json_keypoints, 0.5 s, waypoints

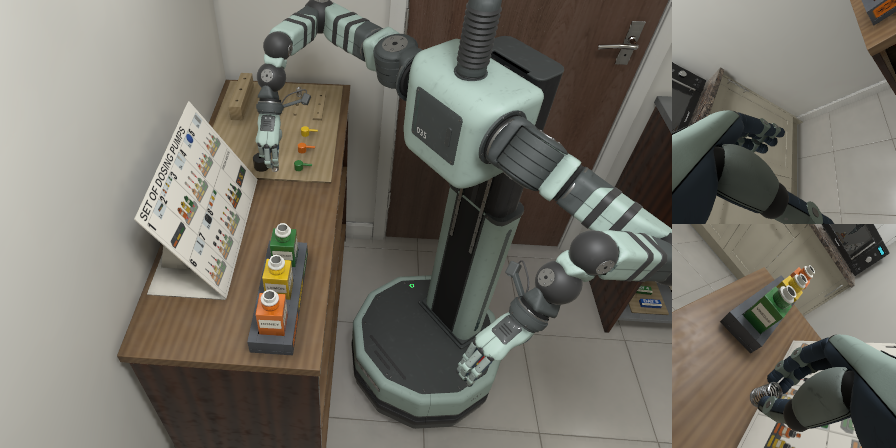R 382 -284 178, 0 0 -100, 64 77 1, 13, tips 13 28 104, 20 53 105, 5 54 105, -9 35 49. L 341 418 193, 1 0 -100, -100 6 -1, 81, tips 13 10 103, 18 -89 104, 3 -89 105, -11 -90 102. Base. Camera 831 685 1067, -38 -57 -73, -84 55 0
{"right": {"points": [381.5, -284.3, 298.1, 371.6, -296.3, 177.9, 392.5, -271.2, 178.2], "thumb": [13.2, 27.9, 104.4], "index": [19.7, 52.7, 105.4], "middle": [5.1, 53.6, 105.2], "ring": [-8.8, 35.5, 48.9]}, "left": {"points": [340.1, 417.6, 312.7, 290.9, 420.8, 192.3, 391.3, 414.9, 193.1], "thumb": [12.6, 10.3, 103.3], "index": [17.7, -89.0, 104.3], "middle": [3.3, -89.5, 105.3], "ring": [-10.6, -90.1, 102.1]}, "base": [0.0, 0.0, 0.000]}

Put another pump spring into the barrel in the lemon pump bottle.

{"right": {"points": [446.2, -175.5, 320.8, 441.5, -183.7, 200.8, 451.0, -166.1, 200.9], "thumb": [14.5, 32.6, 103.2], "index": [19.1, 49.6, 104.5], "middle": [5.1, 52.3, 104.8], "ring": [-8.0, 34.7, 49.6]}, "left": {"points": [340.0, 418.0, 312.5, 290.8, 421.2, 192.1, 391.3, 415.3, 193.0]}, "base": [0.1, 0.0, 0.000]}
